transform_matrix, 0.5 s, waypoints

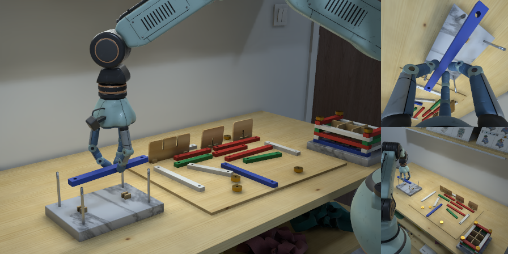R 461 418 133, 0 0 -100, 100 1 0, 18, tips 0 -20 147, 12 10 145, -12 10 145. Base. Camera -398 964 514, 72 -64 -28, -66 -75 1
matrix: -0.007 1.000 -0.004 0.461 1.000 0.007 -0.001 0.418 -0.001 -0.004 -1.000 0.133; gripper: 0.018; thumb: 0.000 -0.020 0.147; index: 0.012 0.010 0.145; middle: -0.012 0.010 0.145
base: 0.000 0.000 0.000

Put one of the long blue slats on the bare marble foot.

matrix: 0.005 0.999 -0.036 0.453 1.000 -0.004 0.019 0.413 0.019 -0.036 -0.999 0.130; gripper: 0.003; thumb: 0.000 -0.012 0.144; index: 0.010 0.006 0.144; middle: -0.010 0.006 0.144
